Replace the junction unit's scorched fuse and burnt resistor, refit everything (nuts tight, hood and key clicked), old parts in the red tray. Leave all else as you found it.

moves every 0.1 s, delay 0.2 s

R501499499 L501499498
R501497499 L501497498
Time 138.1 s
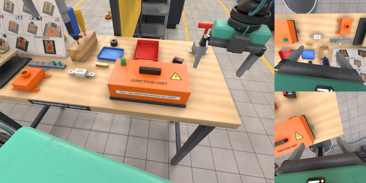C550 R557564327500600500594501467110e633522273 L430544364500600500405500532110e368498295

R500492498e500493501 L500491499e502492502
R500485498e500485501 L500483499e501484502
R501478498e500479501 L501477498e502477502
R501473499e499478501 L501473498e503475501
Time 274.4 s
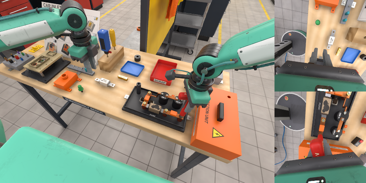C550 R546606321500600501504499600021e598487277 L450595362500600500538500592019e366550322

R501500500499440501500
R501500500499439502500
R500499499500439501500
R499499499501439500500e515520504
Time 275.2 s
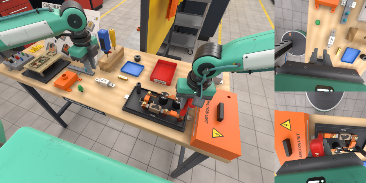C550 R545606322501600500400501504021e615505281 L450596362500600500538500592019e366550322

R499499498500440501500e509517503
R499499498500439501500
R499499497500439501500
R499499497500439501500e507515502
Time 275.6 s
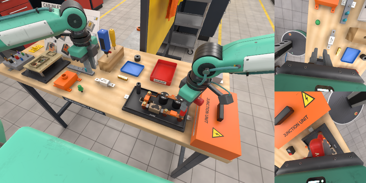C550 R545606321500600500434500425021e619512282 L450595362500600500538500592019e366550322

R499499497499439501500
R500499497499439501500
R500499497500439501500e507514500
R500499497500439501500
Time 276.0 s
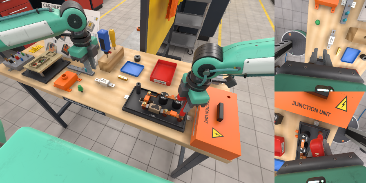C550 R544606321500600500517500401021e622518283 L450596362500600500538500592019e366550322

R501499498500439501500e505512500
R501499498499440501500
R501499498500440500500
R501499498500439500500e504511501
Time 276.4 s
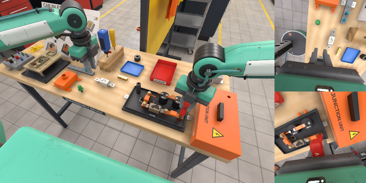C550 R545606320500600500587500451021e625523283 L450595362500600500538500592019e366550322

R501499499500439501500
R501498499499443501500e504509500
R501493499500464500500
R500489498500490500500
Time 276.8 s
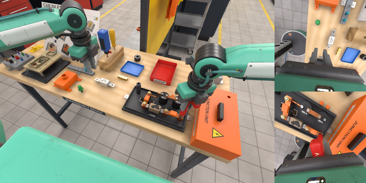C550 R545606320500600500593500536021e627528283 L450595362500600500538500592019e366550322

R500491498500522500500
R500496499500547500500e497491499
R499499499500559500500e495489500
R499499499501561500500
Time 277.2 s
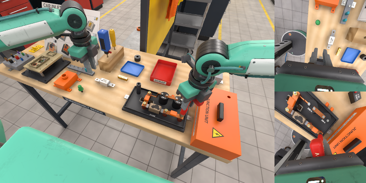C550 R545603320500600500594500534021e627527282 L450595362500600500538500592019e366550322

R499499499501560500500e496489500
R500499499500560501500
R500498499500561501500e494488499
R500499499500561500500
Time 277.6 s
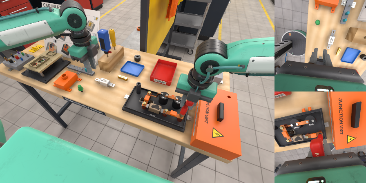C550 R544603320500600500586500449021e625523282 L450595362500600500538500592019e366550322

R500498500500561500500e492485499
R500499500500561500500
R501498500500561500500
R501499500500560500500e492486499
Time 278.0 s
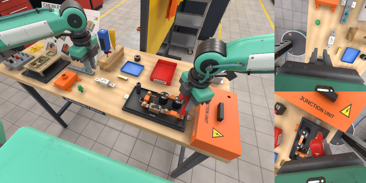C550 R544603321499600500514500401021e623517282 L450595362500600500538500592019e366550322

R501499500501560500500
R502498500500561499500
R502498499500561500500e489484498
R502499499500561500500
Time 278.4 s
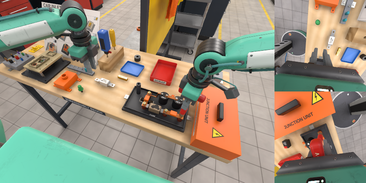C550 R544603321499600500433500426021e620511281 L450595362500600500538500592019e366550322

R502499498500561500500e487481497
R502499498500561500500
R502498498500560499500
R502498498500560499500e481479497
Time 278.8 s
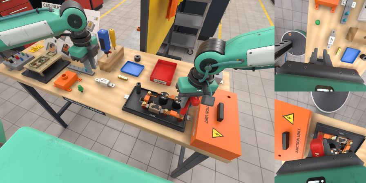C550 R545603322499600500400499506021e615503280 L450595362500600500538500592019e366550322

R502498498500561500500
R501499497500561500500
R501499497500561500500e474478496
R501499497500557499500
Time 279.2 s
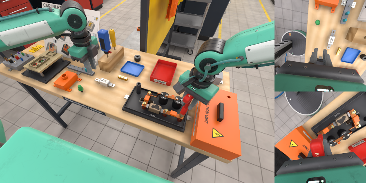C550 R545603321499600500442499582021e608494278 L450596362500600500538500592019e366550322

R501501498500536500500
R501503498500513500500
R502505499
R502506499500500500500
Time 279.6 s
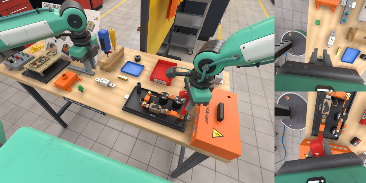C550 R546604321500600500503500600021e598486276 L450595362500600500538500592019e367550322

R500504498
hold
hold
hold
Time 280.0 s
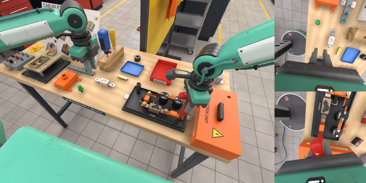C550 R546606321500600501504499600021e597486277 L450595362500600500538500592019e366550322

R500498499500475501500e521517504
R500498500500451501500e538533508
R501499500499440501500
R501499500500439501500
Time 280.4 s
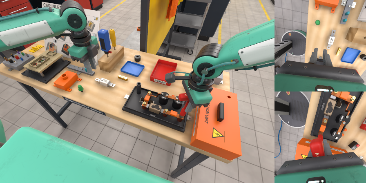C550 R546606321500600501470499595021e604492278 L450595362500600500538500592019e367550322

R500500500500439501500
R499499500500439500500
R499499499500439500500e513521505
R499499499501439501500
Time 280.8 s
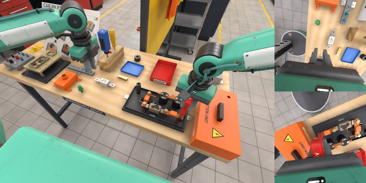C550 R545606322500600500412500547021e612501280 L450596362500600500538500592019e366550322

R499499499500440501500
R499499498500440501500e510518503
R499499498500439501500
R499499498500439501500
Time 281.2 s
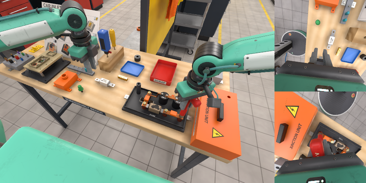C550 R545606322500600500408500461021e618509282 L450595362500600500538500592019e366550322

R499499498500439501500e508515502
R499499497500439501500
R499499497500439501500
R500499497500440501500e507515501
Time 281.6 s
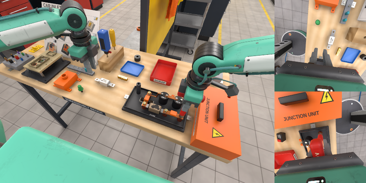C550 R544606321500600500473500404021e621515282 L450595362500600500538500592019e366550322

R500499497500439501500
R500499497500439500500
R501499498500439500500e505512501
R501499498499439500500
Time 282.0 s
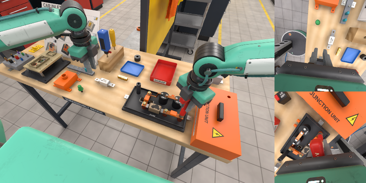C550 R544605321500600501558501418021e624520283 L450595362500600500538500592019e366550322

R502499498499439500500
R502499498500440501500e504511500
R502499499500440501500
R501498499500443500500
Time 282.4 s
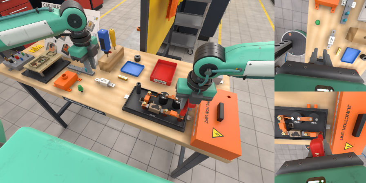C550 R545605320500600500600500493021e626526283 L450595362500600500538500592019e366550322

R501494499500463500500
R501489499500490500500
R500490498501523500500e498490498
R499495498500547500500e496488499
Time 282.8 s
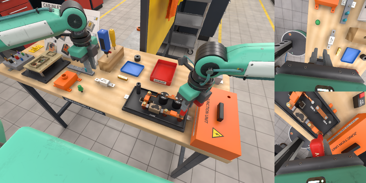C550 R545604320500600500584500555021e628529283 L450595362500600500538500592019e366550322

R499499498500559500500e495489500
R500499499500561500500
R499499499500560500500e495489500
R499499499500560501500
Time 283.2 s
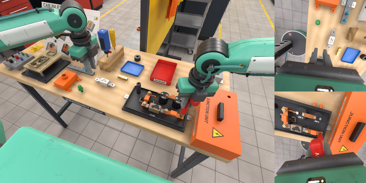C550 R545602320500600500600500491021e626524282 L450595362500600500538500592019e366550322

R500499500501561500500e494487500
R500499500501561500500
R500498500500561500500e493486499
R500499499500561500500
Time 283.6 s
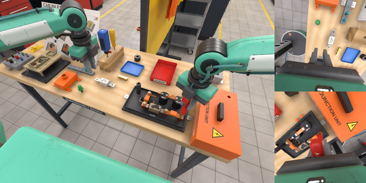C550 R544603321500600500556500417021e624520282 L450595362500600500538500592019e366550322

R501498500500561500500e492486499
R501499500500560500500
R502499500501560500500e492485498
R502499499501561500500
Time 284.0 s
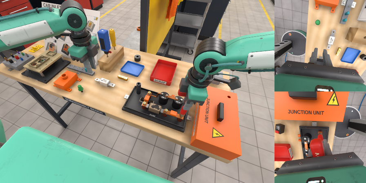C550 R544603321500600500470500404021e621514281 L450595362500600500538500592019e366550322

R501498499500561500500e489483497
R502498499500561500500
R502498499500561500500e486481497
R502499498500561500500
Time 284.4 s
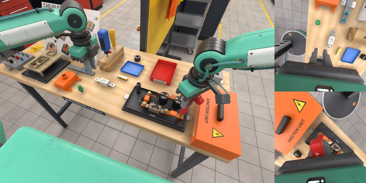C550 R545602322499600500407500463021e617507280 L450595362500600500538500592019e366550322

R502499498500560500500
R502499498500560500500e481479497
R502498498500561499500
R501498497500561499500
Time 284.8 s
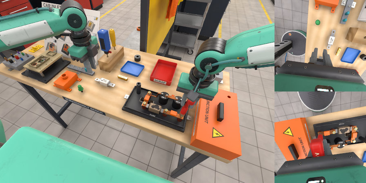C550 R545603322499600500412499548021e612499278 L450595362500600500538500592019e366550322

R501499497500561500500
R501499497500557500500
R502501498500536500500
R501503498500513500500
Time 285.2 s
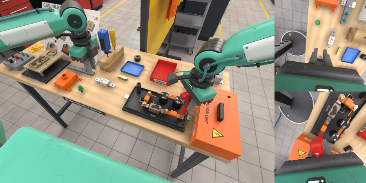C550 R546603321500600500482500598021e602489276 L450596362500600500538500592019e366550322

R501505498500502500500
R501506498
hold
R501501498500500500500
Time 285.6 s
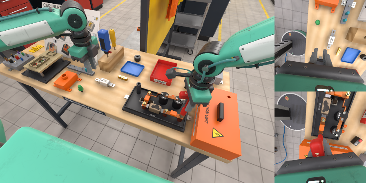C550 R546605321500600500504500600021e597486276 L450595362500600500538500592019e366550322

hold
hold
R500499499500475500500e516515505
R500499500500451500500e534530508
R501499500500441500500
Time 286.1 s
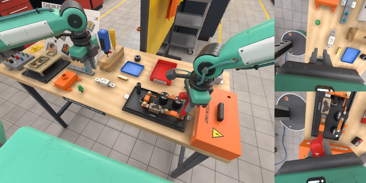C550 R546606321499600501504499600021e597486277 L450595362500600500538500592019e366550322

R500499500500440501500
R499499500500440501500
R499499500500440500500
R499499499500439501500
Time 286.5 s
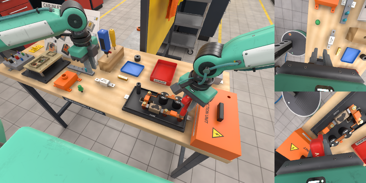C550 R545606321500600500432500574021e609497279 L450595362500600500538500592019e366550322

R499499499500439501500e514520503
R499499498500440501500
R499499498500440501500
R499499498500440501500e510517503
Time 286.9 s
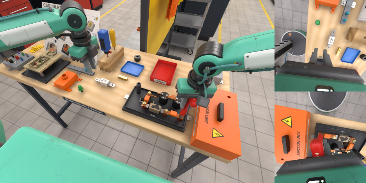C550 R545605322500600500401500483021e617508281 L450595362500600500538500592019e366550322

R499499498500440501500
R499499497500440501500
R499499497500440501500e507516502
R500499497500440501500
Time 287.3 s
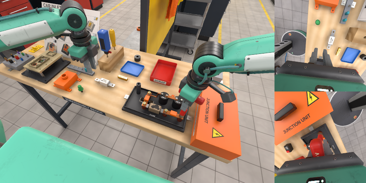C550 R544605321500600500450500413021e621515282 L450595362500600500538500592019e366550322

R500499497500439501500e506513501
R500499497500439500500
R500499497500440500500
R501499498499440500500e505514502
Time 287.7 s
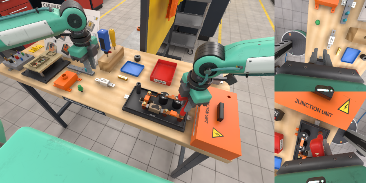C550 R544605321500600501525501403021e623519282 L450595362500600500538500592019e366550322

R501499498499440501500
R501499498500440501500e505512500
R501499498500439501500
R501499499500439500500e504511501
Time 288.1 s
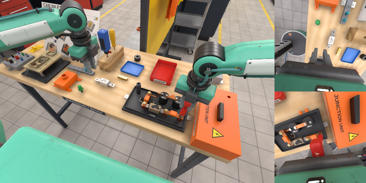C550 R545605320500600500590500457021e625524283 L450595362500600500538500592019e366550322

R501499499500444500500
R501499499500464501500
hold
hold
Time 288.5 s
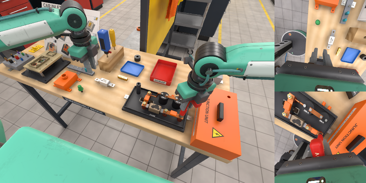C550 R545605320500600500591500541021e627528283 L450595362500600500538500592019e366550322

hold
R500493499
R501487499
R504482500
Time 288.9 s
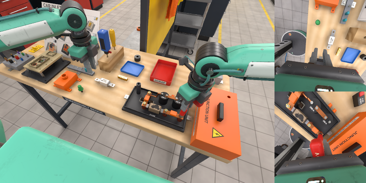C550 R545605320500600500586500552021e628529283 L450595362500600500538500592019e366550322

R511481503500502500500e504490491
R527482511500506499500
R542484518500510500500 L502498499500499500500
R552486522500512500500 L510499498500493500500
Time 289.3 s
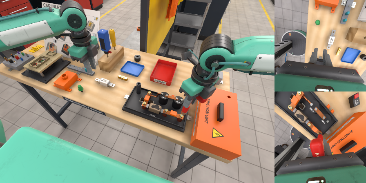C550 R547599321499600500586500551021e629526280 L450595362500600500538500592019e366550322

R555486524500513500500 L520500496500486501500
R555485525500513499500e514500481 L533501494500475501500
R555485525500513499500e511498483 L545502492500465500500
R555485524501513499500e509499486 L553504491500457500500
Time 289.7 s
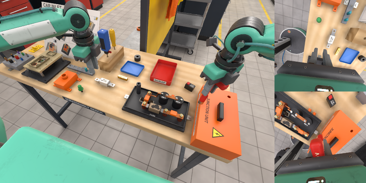C550 R567593330499600500593501536021e637526270 L454595361500600500529500596019e369550325

R554485524501513499500e507501490 L557507490500453500500
R552485523500512499500e504501494 L559511490501451500500
R548486522500511500500e501501498 L558515490501451500500
R537489517500509500500e499500501 L555520491501451499500
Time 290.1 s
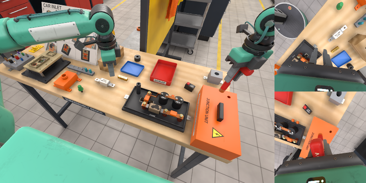C550 R590587341500600500598500518021e641526263 L475598358500600500471500596019e384548338

R524492511501506499500 L552523491500452499500
R511495504 L548524491500455499500
L543522493501460500500
R499498499 L532516495501470499500
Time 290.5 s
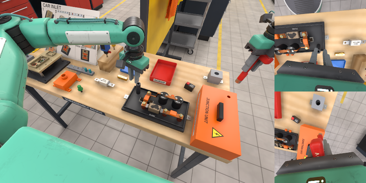C550 R606583349499600500600501505021e642526262 L498606354499600500416500554019e405550349

L520510496500481499500
L509505498500490499500
L502501499
hold
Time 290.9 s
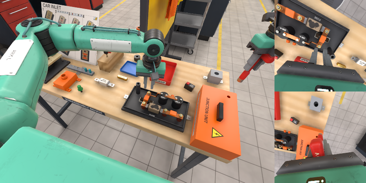C550 R607582349500600500600500504021e641526262 L513613352499600500401499512019e420554353

hold
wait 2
R498498500 L498500500
hold
hold
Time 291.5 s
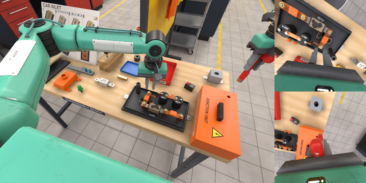C550 R607582349500600500600500504021e642526262 L514614352500600500400500509019e421554353

hold
R499499499 L499499499
hold
L499504499500499500500
L499512499500496500500
L499518499500493500500e502508500
